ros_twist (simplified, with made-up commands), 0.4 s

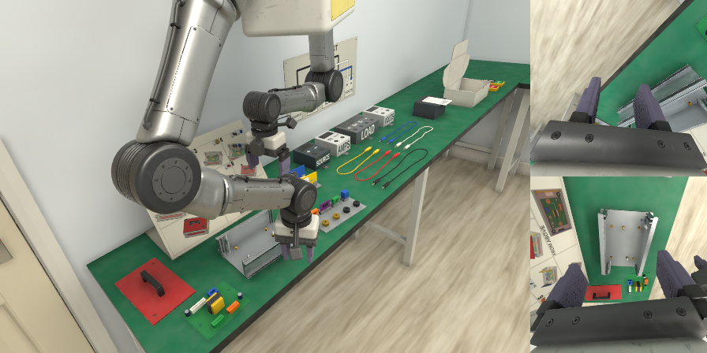R 101 61 234, 0 0 -100, -97 24 0, 94. L -32 231 106, 0 0 -100, 99 10 0, 46. Base. Camera -237 802 694, 37 -77 -52, -92 -37 -10

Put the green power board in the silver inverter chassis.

right_twist: {linear: {x: 0.000, y: 0.000, z: 0.000}, angular: {x: 0.00, y: 0.00, z: 0.00}}
right_gripper: {position: 0.094}
left_twist: {linear: {x: 0.000, y: 0.000, z: 0.000}, angular: {x: 0.00, y: 0.00, z: 0.00}}
left_gripper: {position: 0.046}
cmd_vel: {linear: {x: 0.098, y: 0.212}, angular: {z: -0.509}}
